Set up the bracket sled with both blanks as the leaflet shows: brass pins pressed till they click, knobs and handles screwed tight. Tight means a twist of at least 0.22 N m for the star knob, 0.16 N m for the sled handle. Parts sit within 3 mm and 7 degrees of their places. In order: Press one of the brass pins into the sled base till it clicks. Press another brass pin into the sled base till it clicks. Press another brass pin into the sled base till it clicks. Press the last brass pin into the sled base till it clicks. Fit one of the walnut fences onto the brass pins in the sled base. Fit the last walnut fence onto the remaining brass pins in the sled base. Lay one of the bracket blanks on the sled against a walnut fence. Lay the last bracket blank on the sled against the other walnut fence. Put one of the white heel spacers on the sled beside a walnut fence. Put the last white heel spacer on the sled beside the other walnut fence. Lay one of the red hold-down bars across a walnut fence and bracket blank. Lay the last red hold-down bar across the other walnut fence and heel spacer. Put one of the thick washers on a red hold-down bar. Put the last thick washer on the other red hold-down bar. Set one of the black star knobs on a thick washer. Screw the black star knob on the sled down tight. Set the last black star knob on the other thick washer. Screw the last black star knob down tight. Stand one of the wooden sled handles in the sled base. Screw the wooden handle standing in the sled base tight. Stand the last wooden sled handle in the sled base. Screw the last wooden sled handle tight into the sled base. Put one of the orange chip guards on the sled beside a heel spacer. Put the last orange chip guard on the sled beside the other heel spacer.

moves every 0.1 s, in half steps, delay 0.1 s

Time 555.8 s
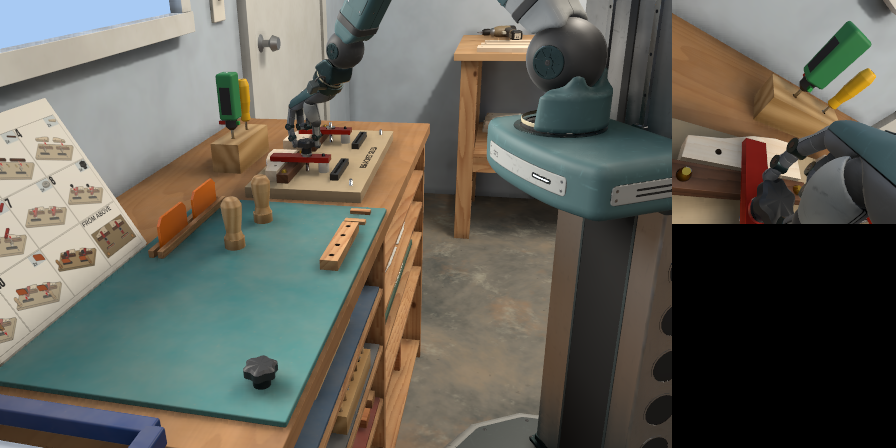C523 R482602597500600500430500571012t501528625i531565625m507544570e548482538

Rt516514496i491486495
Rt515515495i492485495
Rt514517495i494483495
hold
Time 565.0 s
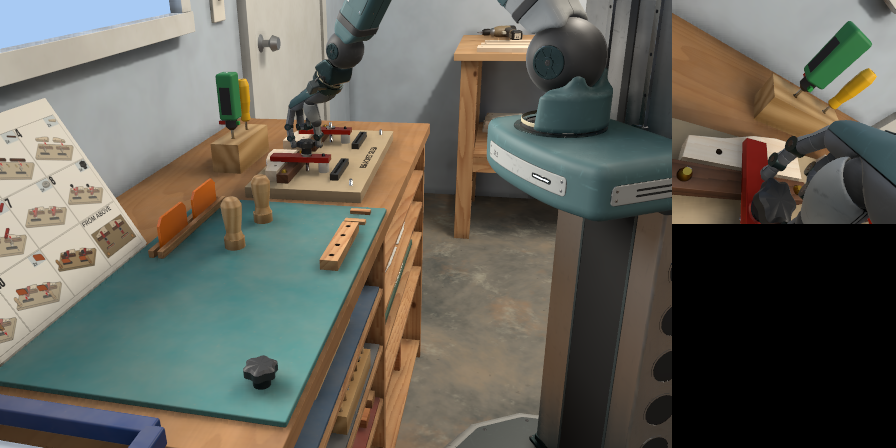C523 R482602597500600500430500571014t497526624i534566626m507544570e548482538

Rt514512499i492486496
Ri492487496
Rt514511499i491487496
Rt515512497i491487495
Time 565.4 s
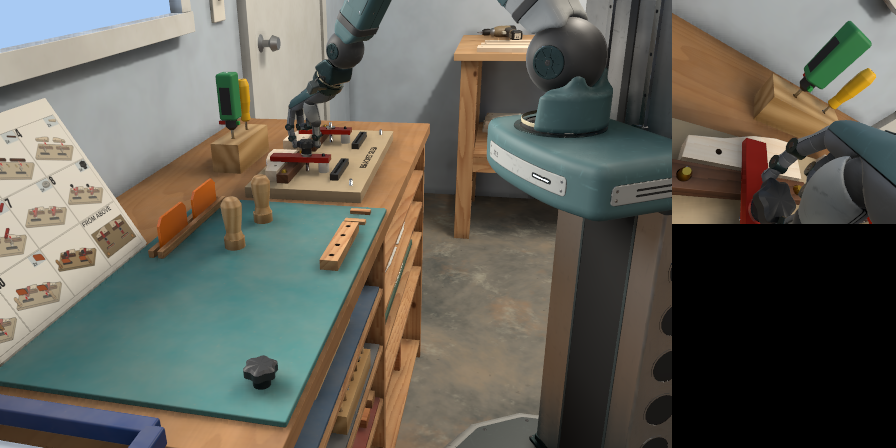C523 R482602597500600500430500571010t500529624i532564625m507544570e548482538

Rt515513496i491487495
Rt515514496i491486495
Rt515516495i492485495
Rt513517495i493484495
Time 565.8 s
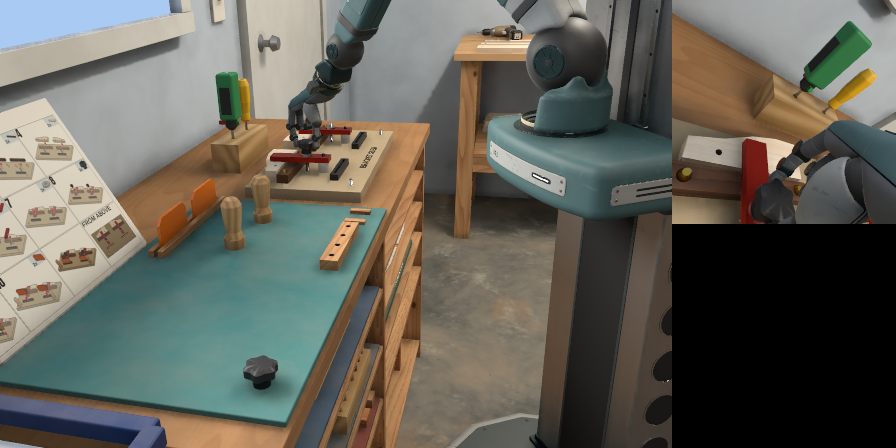C523 R481602597500600500430500571017t507524625i524568626m507544570e548482538

Rt511518495
Rt505500500i497500500
Rt502497499i499503500
Rt501495499i500504500
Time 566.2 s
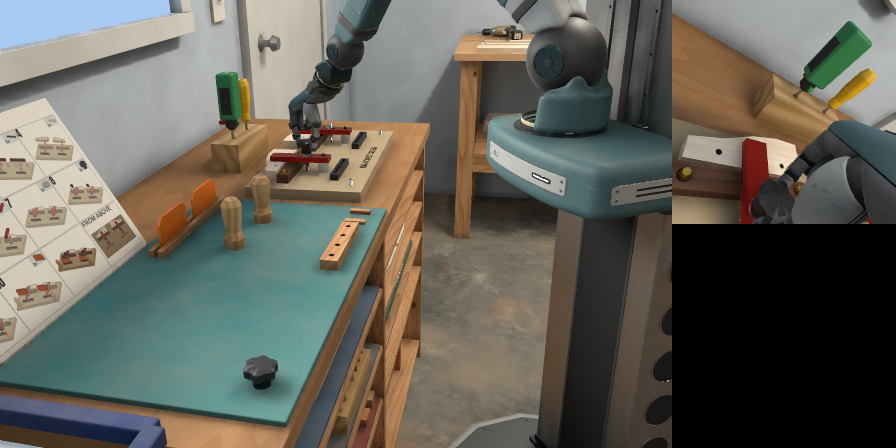C523 R481602597500600500430500571021t517522625i514572626m507544570e548482538

Rt496496500i503503500
Rt488499500i510500500
Rt482505500i517495500
Rt482508500i518492500
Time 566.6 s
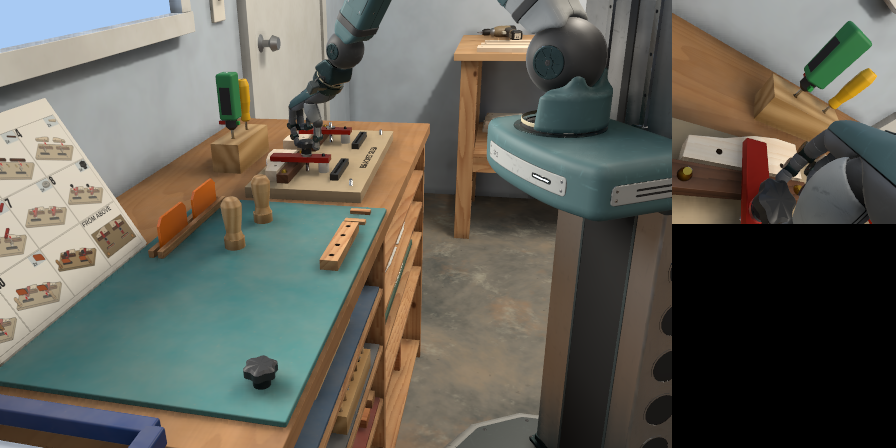C523 R482602597500600500430500571026t510518624i520574626m507544570e548482538

Rt490510500i510491499
Rt501513500i499488498
Rt510517499i492484496
Rt512516498i491484496
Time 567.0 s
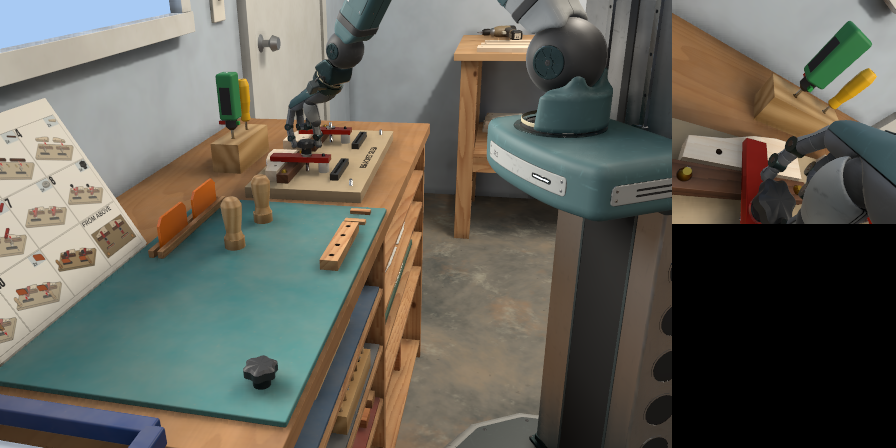C523 R482602597500600500430500571010t498529624i533564625m507544570e548482538

Rt514511499i493487496
Rt514510499i492487496
Rt515511498i491487495
Rt515512497i491487495
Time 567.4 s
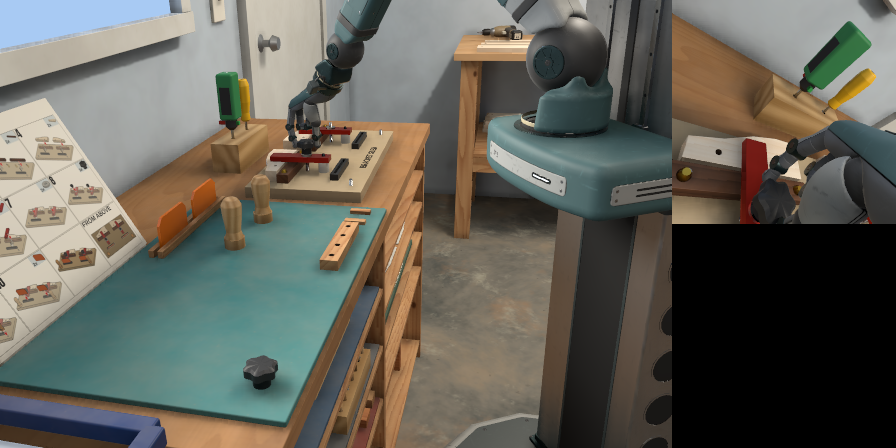C523 R481602597500600500430500571012t501528625i530565626m507544570e548482538

Rt515514496i491487495
Rt515515495i492486495
Rt514517495i493484495
Rt512518495
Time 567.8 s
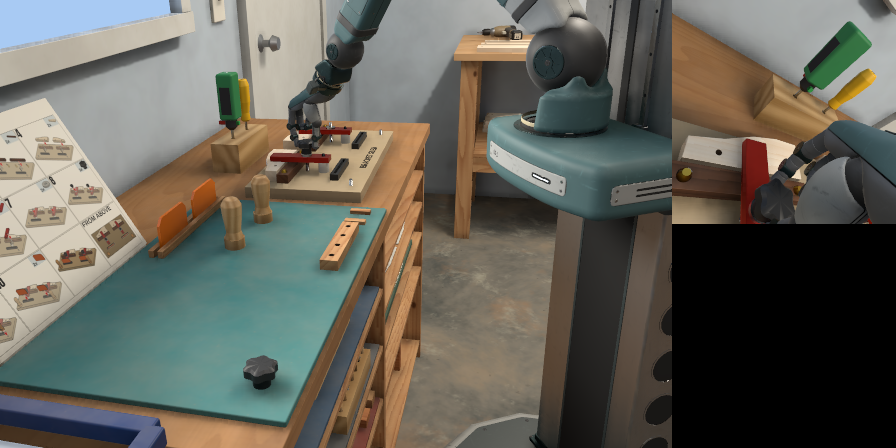C523 R481602597500600500430500571018t510524625i520569626m507544570e548482538

Rt510518495i498483496
Rt504498500i498502500
Rt502495500i499505500
Rt499495500i501504500
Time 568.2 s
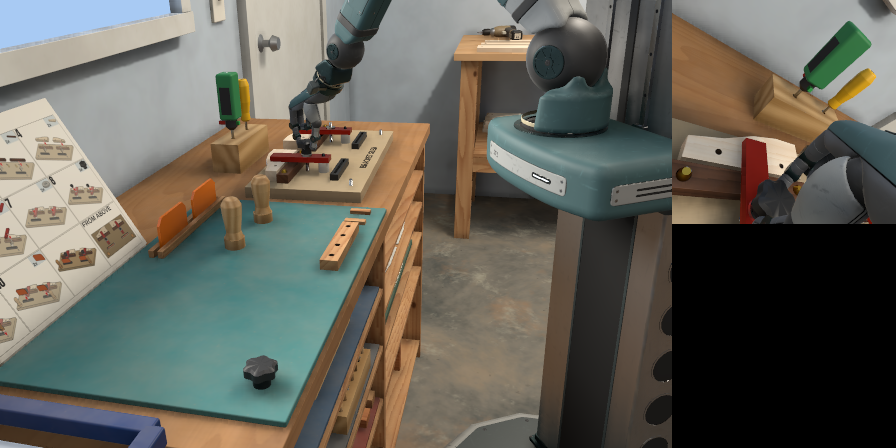C523 R482602597500600500430500571021t517522625i514572626m507544570e548482538

Rt491497500i507502500
Rt484502500i515497500
Rt480507500i518493500
Rt486509499i513491499
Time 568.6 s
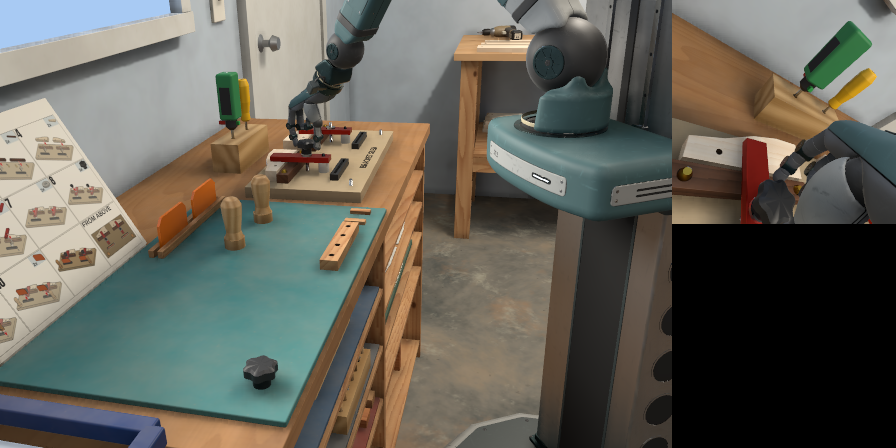C523 R482602597500600500430500571024t506519625i525573626m507544570e548482538

Rt497512499i504489498
Rt508516499i495485497
Rt512517498i491483496
Rt514512500i492487497
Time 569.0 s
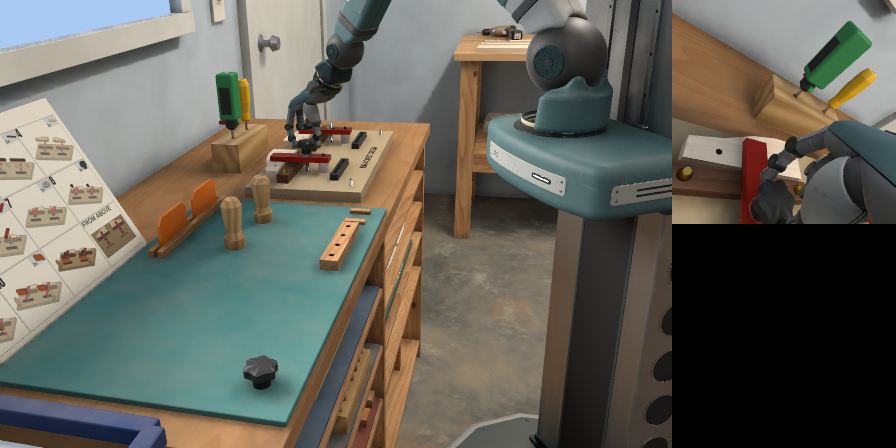C523 R482602597500600500430500571010t498529624i533563625m507544570e548482538

Rt514511499i492487496
Ri491488495
Rt514512497
Rt514513497i491487495
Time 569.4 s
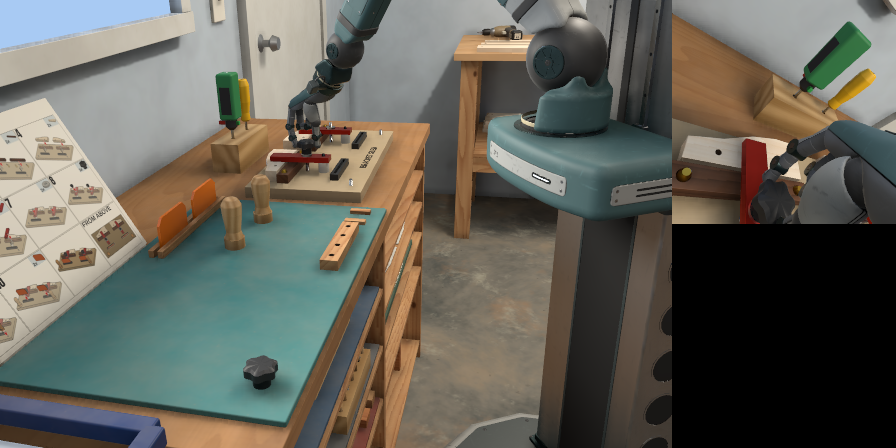C523 R481602597500600500430500571013t502527625i529565626m507544570e548482538

Rt514514496
Rt513515496i493486495
Rt512516496i494485495
hold
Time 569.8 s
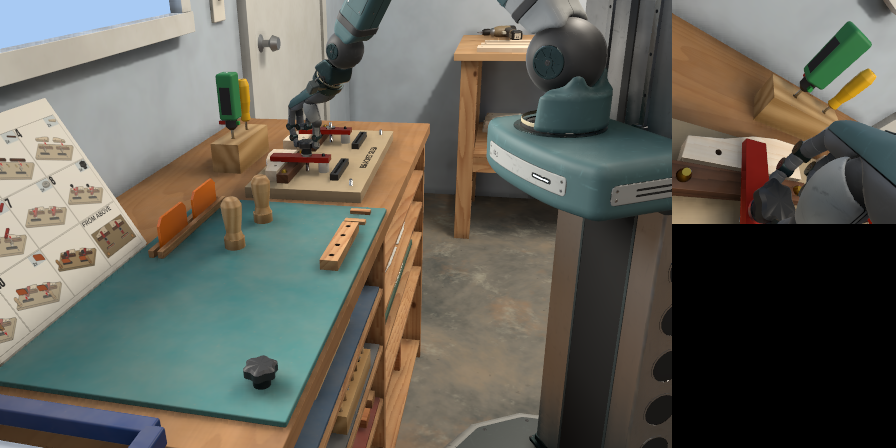C523 R481602597500600500430500571018t509524625i523569626m507544570e548482538

Rt501499500i498501500
Rt499496499i501504500
Rt498496499i502504500
Rt495498499i505502499
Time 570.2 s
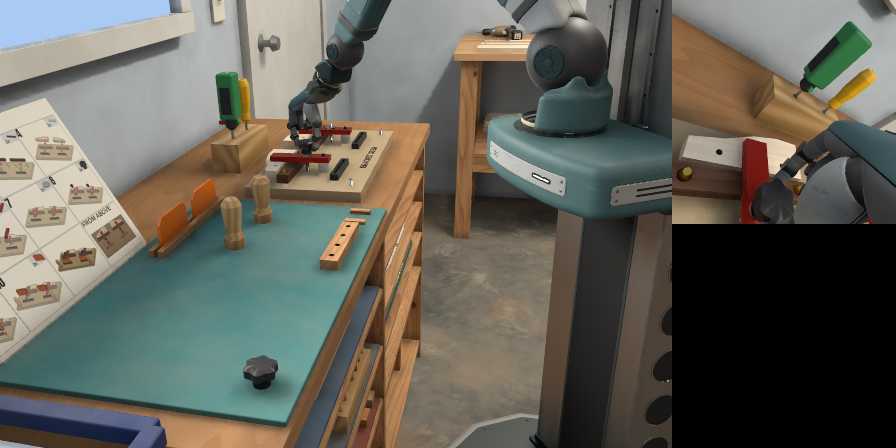C523 R481602597500600500430500571022t511521624i520573626m507544570e548482538

R510502506t490501500i509498500
Rt487505500i512495500
Rt488507500i511493500
Rt496509500i505491499
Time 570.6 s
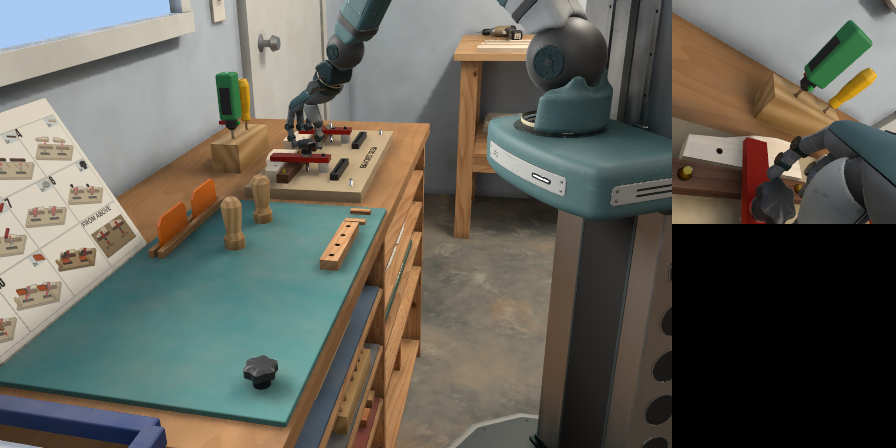C523 R482602597500600500430500571021t500522624i531571626m507544570e548482538

Rt505513500i497487498
Rt511517499i491484496
Rt514512499
hold
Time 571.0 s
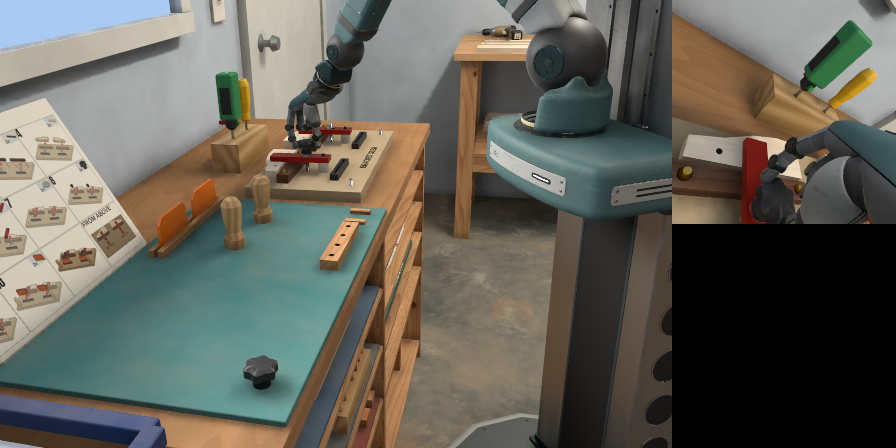C523 R482602597500600500430500571009t499530624i533563625m507544570e548482538

Ri493487496
Rt512511499
Ri493487496
hold
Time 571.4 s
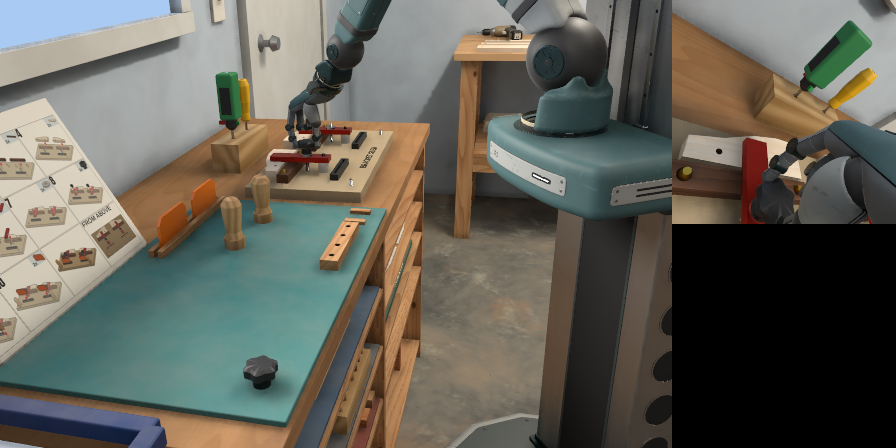C523 R482602597500600500430500571011t501528625i531564625m507544570e548482538

Rt512512499
Ri494487496
Rt512513498
Rt508516497i494485495
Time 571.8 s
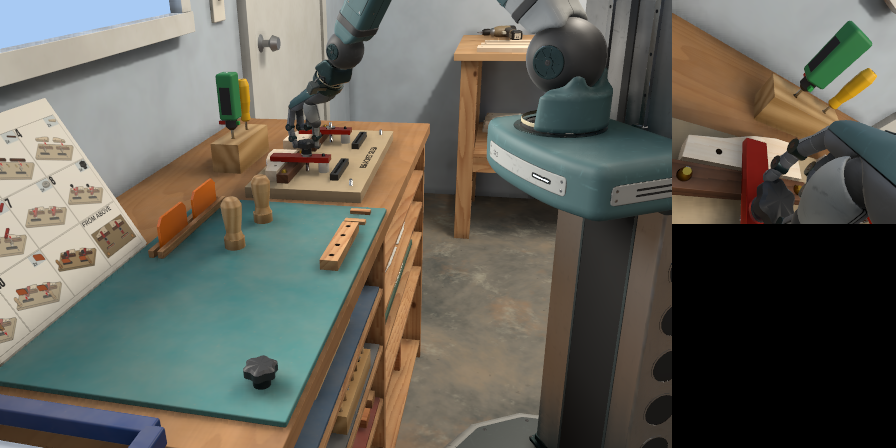C523 R482602597500600500430500571013t502527625i530565626m507544570e548482538

Rt504510498i497491497
Rt498501499i502499499
Rt496497500i503503500
Rt499495500i500505500
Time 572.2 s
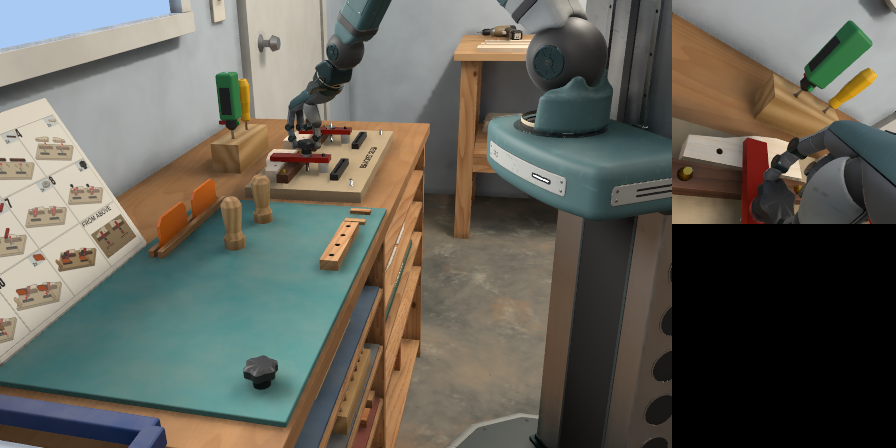C523 R482602597500600500430500571013t501527624i531566625m507544570e548482538

Rt505493500i493506500
Rt512493500i487506500
Rt515495500i486504500
Rt499501500i501500500
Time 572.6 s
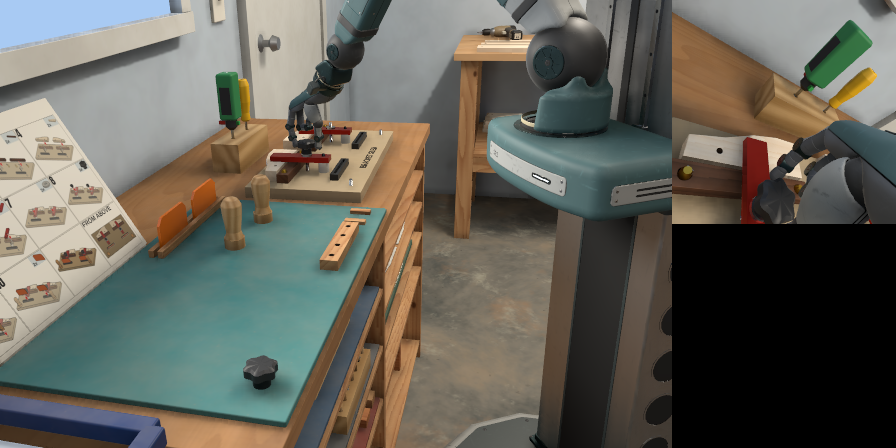C523 R482602597500600500430500571024t507520624i522573626m507544570e548482538

Rt503500500i497501500m500499503
Rt503499500i496501500m500499504
Rt507505500i493501500
Rt504507500i496496500
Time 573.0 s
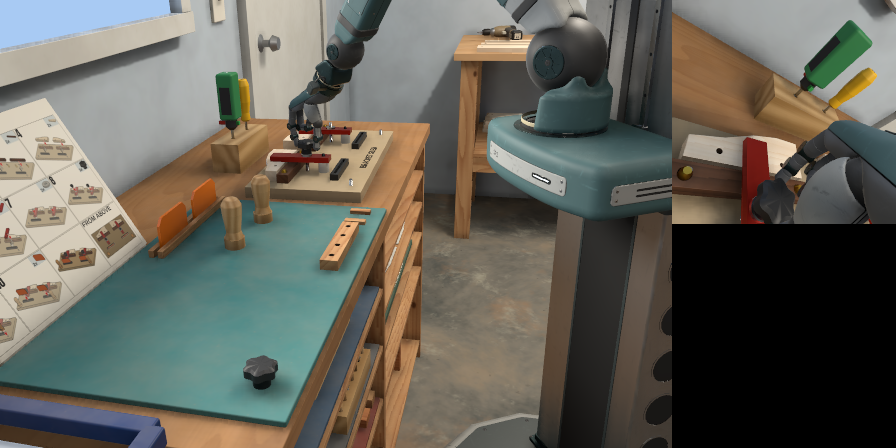C523 R482602597500600500430500571024t511520625i519575626m507544572e548482538

Rt502506500i499495500
Rt501500500i500494500
Rt501505499i501495499
Rt501511498i501490498m500500498
Rt502518495i502485496m500500497
Rt502518495i502484496m500500497
Rt502518495m500500497
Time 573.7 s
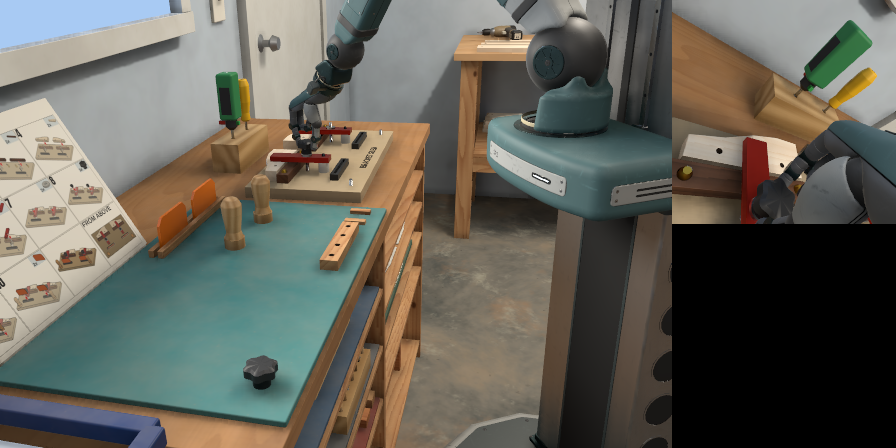C523 R482602597500600500430500571019t515523625i515572626m507543573e548482538

Ri502484496m500500497
Rm500500497
Rt502517496m500500497
hold
Rm500500497
hold
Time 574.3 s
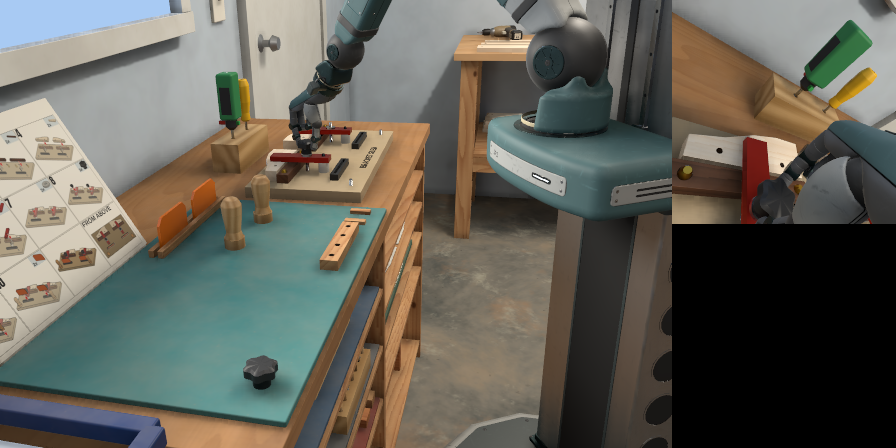C523 R482602597500600500430500571018t515524624i515571625m507544566e548482538

hold
Rm500501498
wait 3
Rt501513497i501487497m500500501
Rt500499500i500501500m500500502
Rt499495500i501505500m500500503
Rt494497500i507504500m500500503
Rt486501500i514499500m500500503
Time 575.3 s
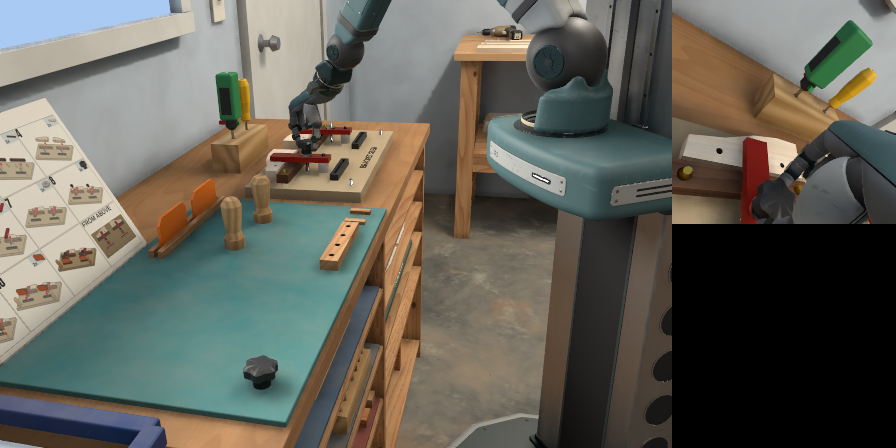C523 R482602597500600500430500571022t514522624i515573625m507545565e548482538

Rt482507500i518493500
Rt484509499i514491500m500500502
Rt494511499i505490499
Rt505514500i496487498
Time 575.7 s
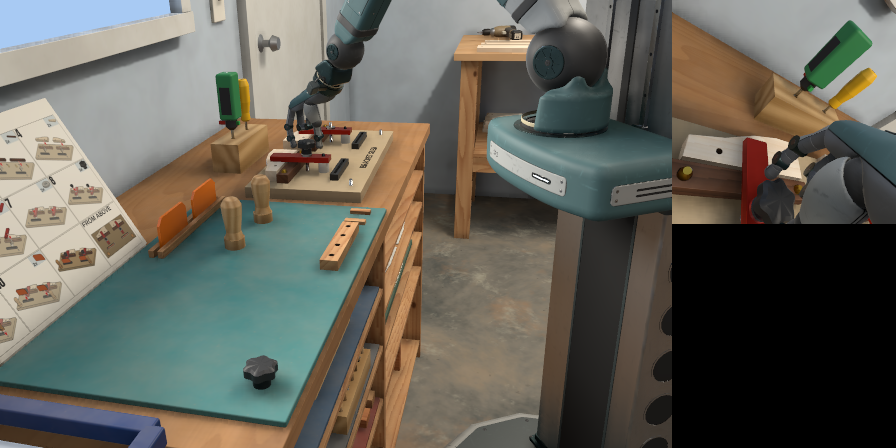C523 R482602597500600500430500571019t499524625i531571626m507544568e548482538

Rt513517500i491484496m500500501
Rt515511501
Rt515511500
Rt515510499i491487496m500500501
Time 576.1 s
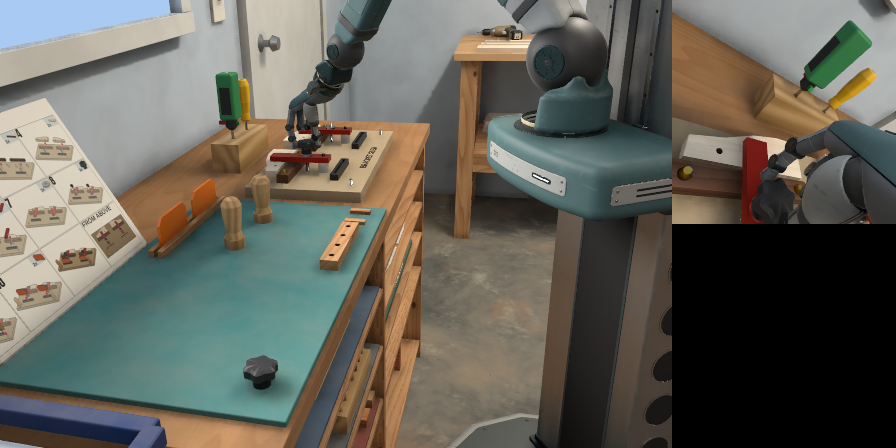C523 R482602597500600500430500571008t497531625i533564625m507544569e548482538

Rt515511497i490488495
Rt516513497i489488495
Rt516514496i490487495
Rt516516495i492486495
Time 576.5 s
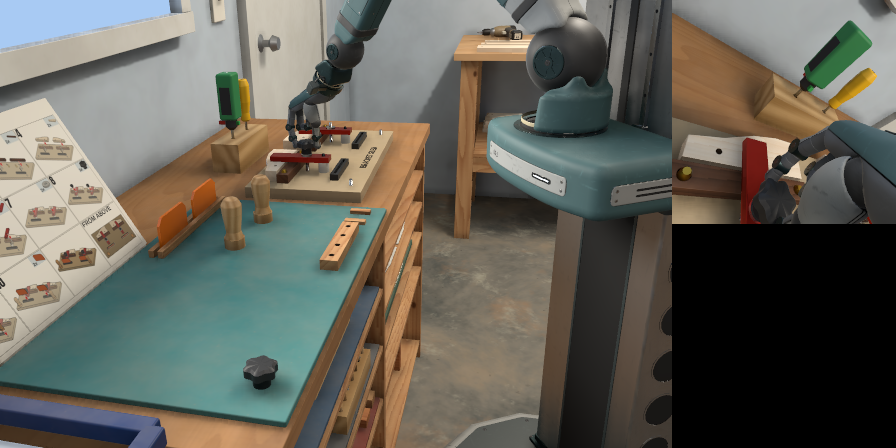C523 R482602597500600500430500571014t503527625i527568626m507544570e548482538

Rt514517494i493484495
Rt512518495
Rt505500499i495501500
Rt503498499i498504500
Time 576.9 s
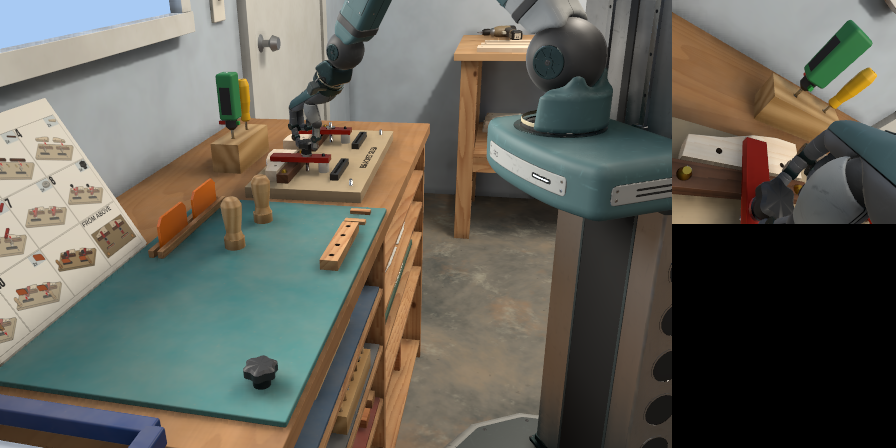C523 R482602598500600500430500571019t514524625i516571625m507544570e548482538

Rt502496499i499505500
Rt497497500i503503500
Rt489500500i511500500
Rt481505500i518495500
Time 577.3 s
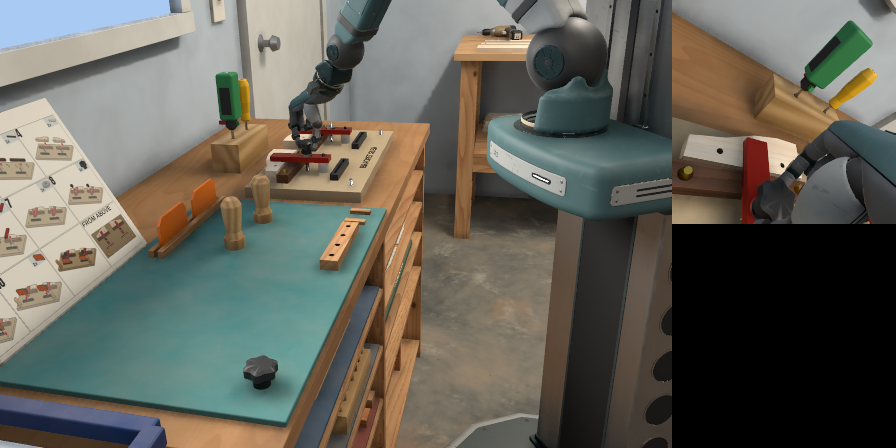C523 R482602597500600500430500571025t516520624i514575625m507544570e548482538

Rt480510500i518491500
Rt488511500i510490500
Rt500513500i500487498
Rt511516500i493484497
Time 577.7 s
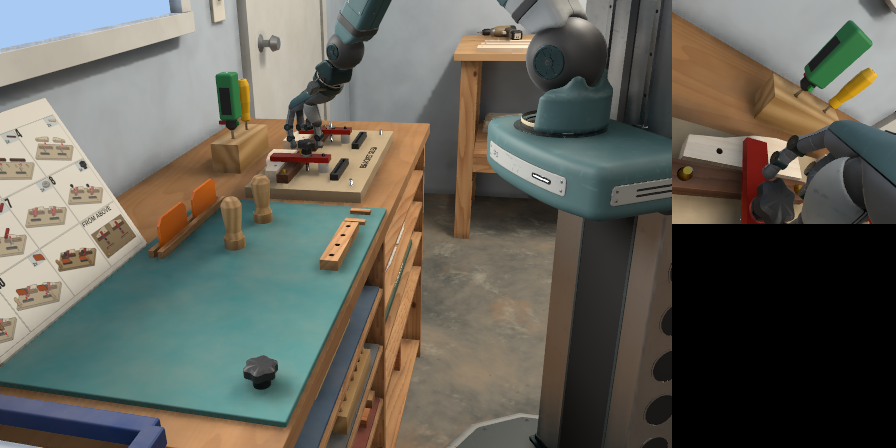C523 R482602597500600500430500571014t494527624i534568626m507544570e548482538

Rt514517499i491484495
Rt515511500i492487496
Rt515510500i491488496
Rt516510498i490488495
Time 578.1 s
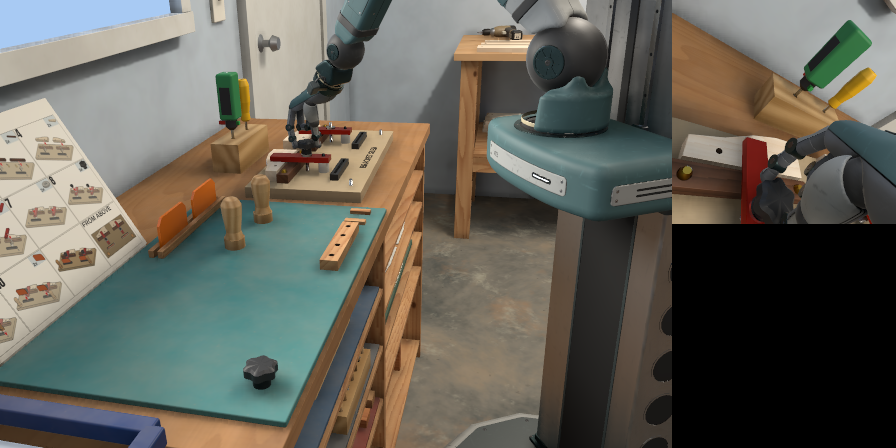C523 R482602597500600500430500571008t497531625i533564626m507544570e548482538

Rt517511497i490488495
Rt517513496i490487495
Rt517515496i491486495
Rt515517495i492485495
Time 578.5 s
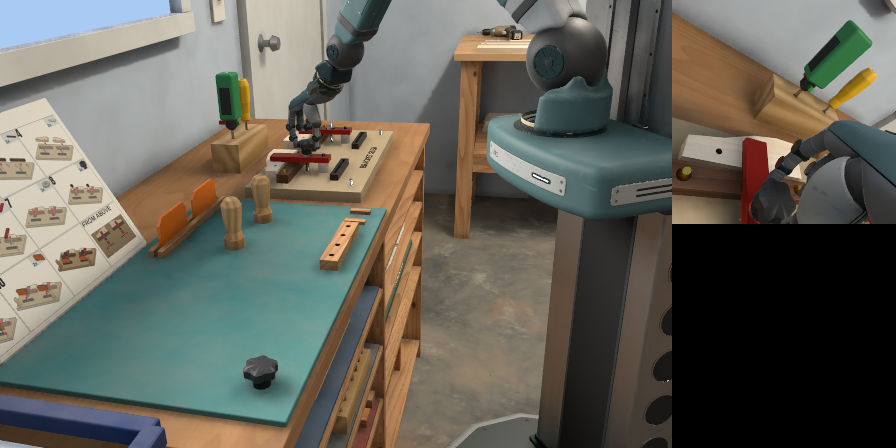C523 R482602598500600500430500571017t505525625i524569626m507544570e548482538

Rt514518495
Ri498483496
Rt504499499i498502500
Rt502496499i498505500
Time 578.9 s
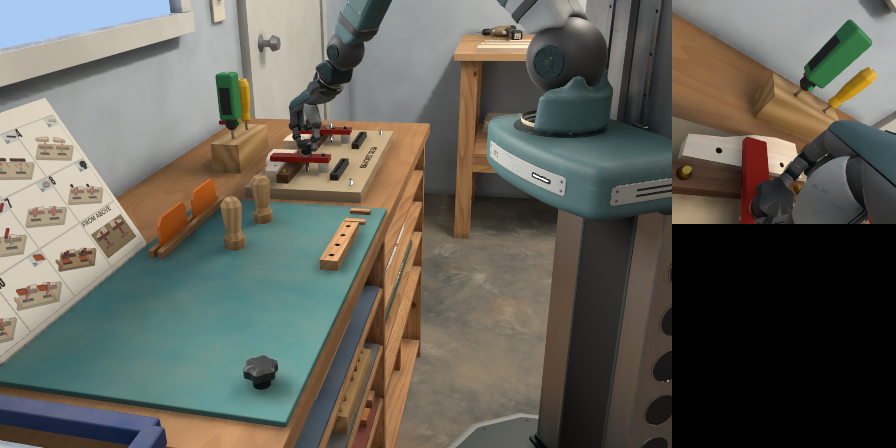C523 R482602598500600500430500571019t516524625i515571625m507544570e548482538

Rt499496500i500504500
Rt492498500i507502500
Rt484503500i516497500
Rt480508500i520492500
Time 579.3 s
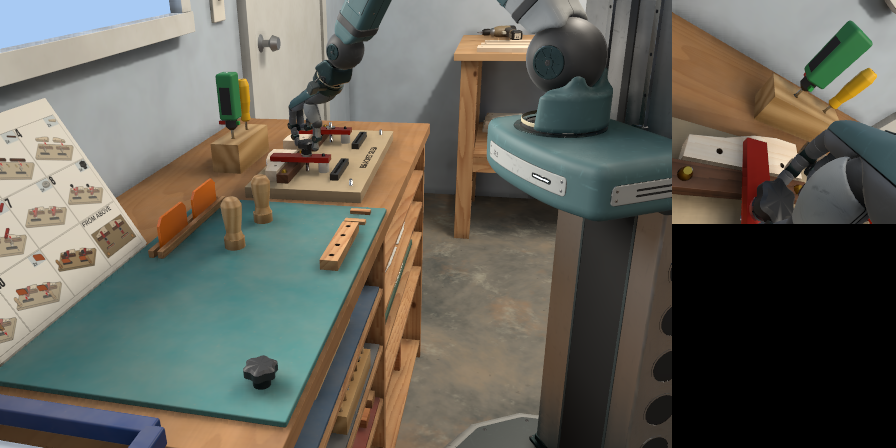C523 R482602597500600500430500571025t512520625i518575626m507544570e548482538

Rt485510499i514490500
Rt495512500i504489499
Rt507515500i495486498
Rt513517499i491484495
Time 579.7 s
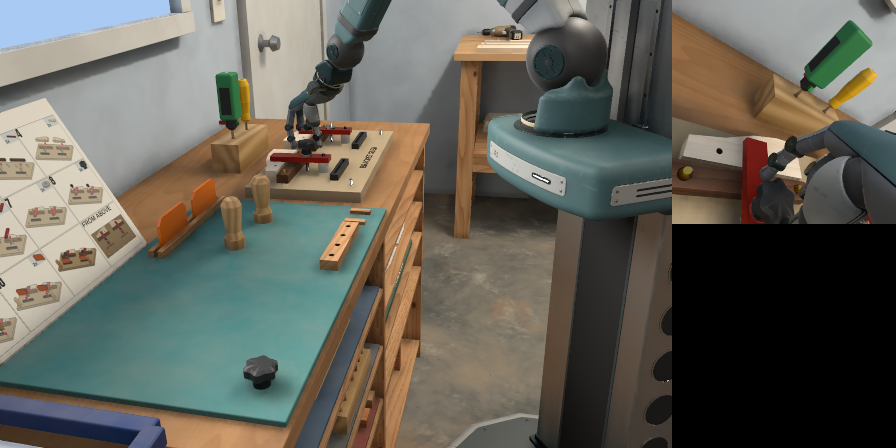C523 R482602597500600500430500571009t495530624i534565625m507544570e548482538

Rt515511500i492487496
Rt515511500i492487496
Rt515510499i491488496
Rt516512497i490488495
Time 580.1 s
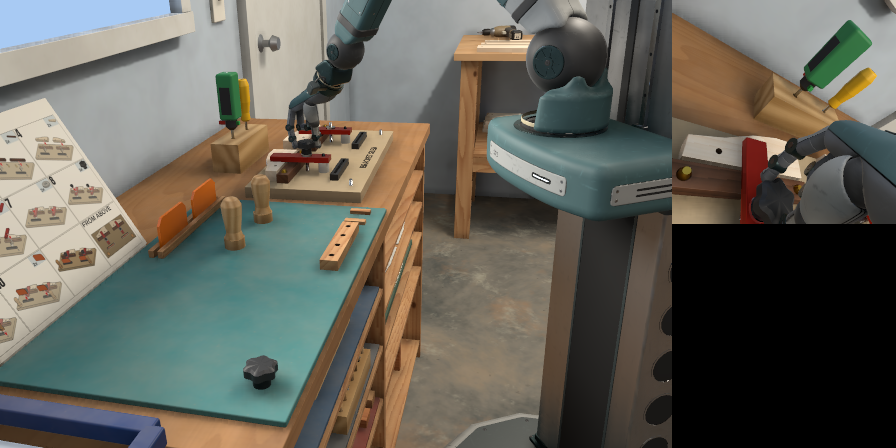C523 R482602598500600500430500571009t498530625i532564626m507544570e548482538

Rt517513497i489488495
Rt517514496i490487495
Rt517516495i491485495
Rt514518494i493484495
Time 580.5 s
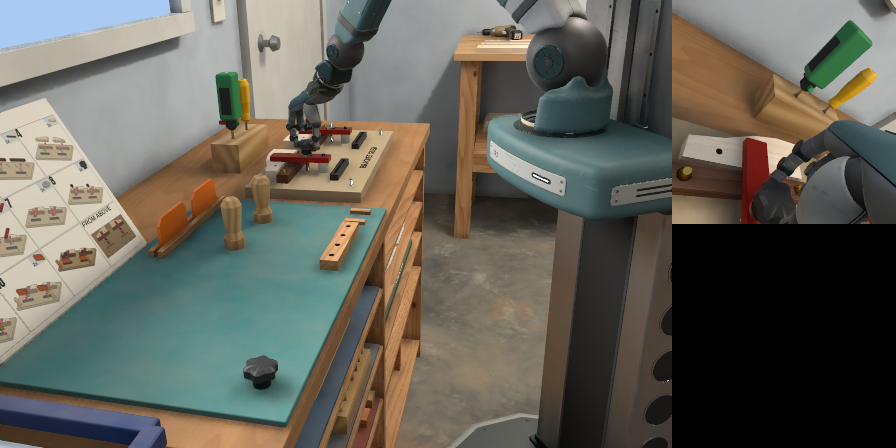C523 R482602597500600500430500571017t507525625i522570626m507544570e548482538

Rt512519494
Rt504500499i497501500
Rt502497499i499504500
Rt501496500i500505500
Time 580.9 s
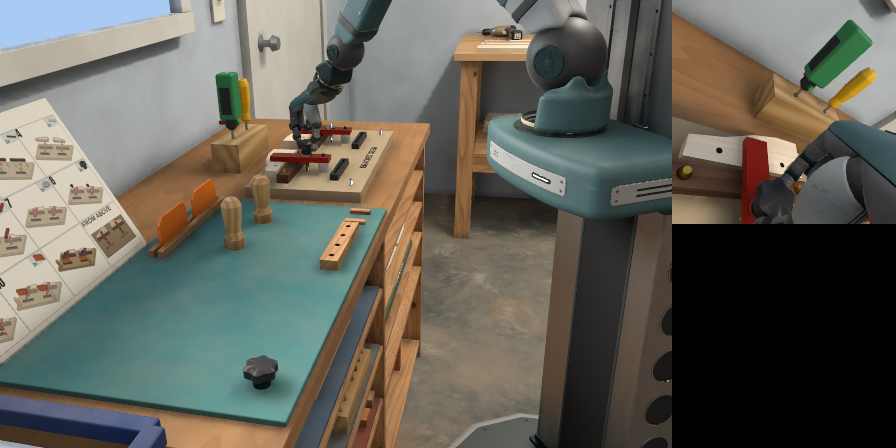C523 R482602597500600500430500571021t516523625i514572625m507544570e548482538

Rt495497500i504503500
Rt487501500i513499500
Rt480507500i519493500
Rt481510499i517491500
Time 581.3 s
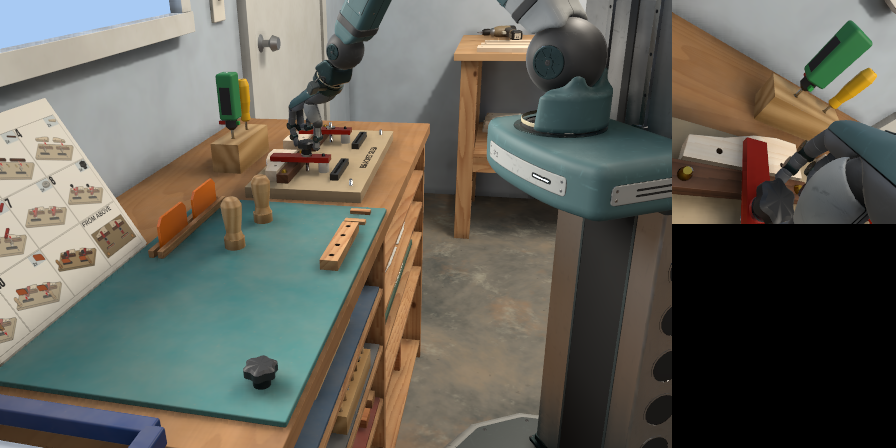C523 R482602597500600500430500571024t508520624i522575626m507544570e548482538

Rt491511500i509490500
Rt503514500i498487498
Rt512517500i492484496
Rt516512500i491486496
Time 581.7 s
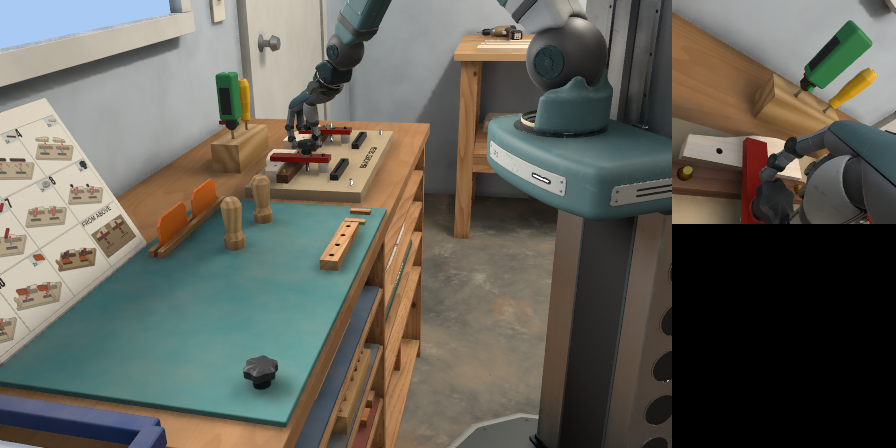C523 R482602597500600500430500571008t496531624i534564625m507544570e548482538

Ri491487496
Rt515510499i491487496
Rt515511498i490487495
Rt516513497i490487495
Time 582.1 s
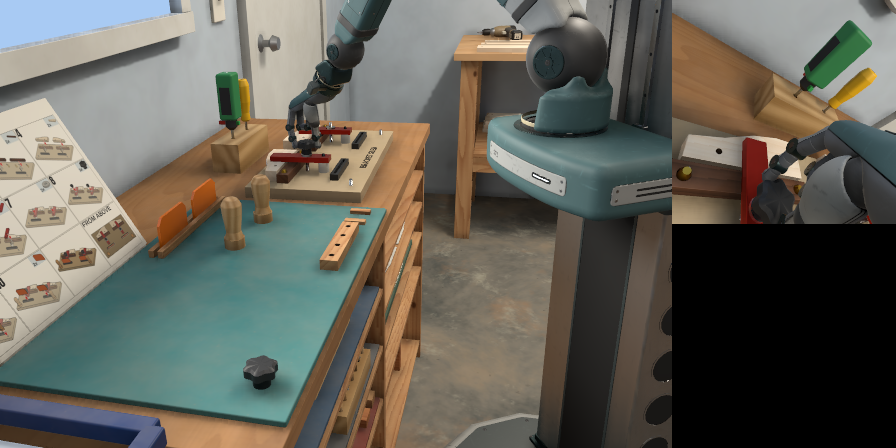C523 R482602597500600500430500571010t499529625i531565626m507544570e548482538

Rt517514496i491487495
Rt517516495i492486495
Rt515517495i493484495
Rt513518494i494483495
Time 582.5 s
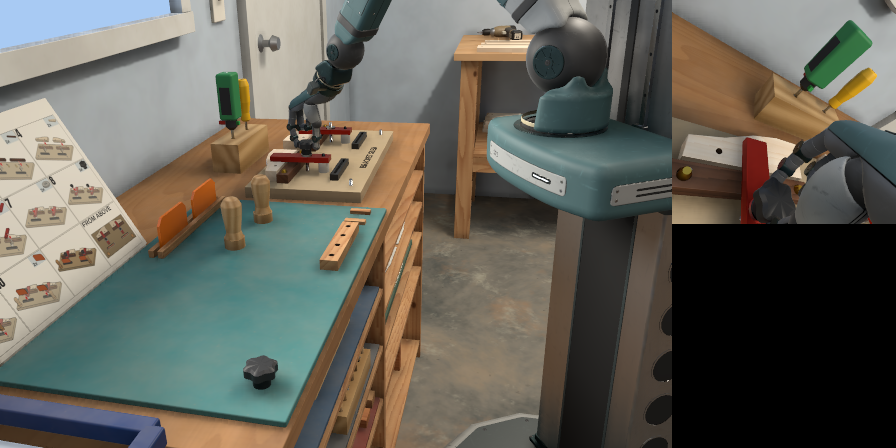C523 R482602598500600500430500571018t509524625i521570626m507544570e548482538

Rt506500500i495501500
Rt503498499i497503500
Rt502496500i499505500
Rt499497500i502503500
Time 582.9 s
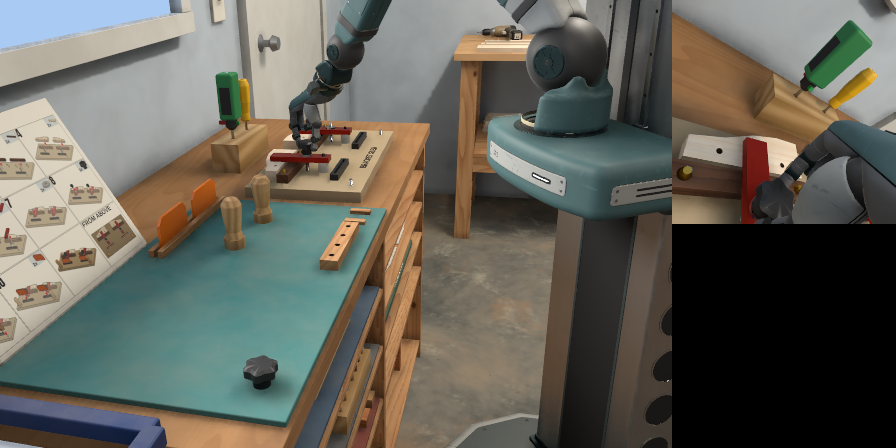C523 R482602597500600500430500571022t516522625i514573626m507544570e548482538

Rt490499500i509501500
Rt482504500i517496500
Rt480509499i519491499
Rt487511499i513490499
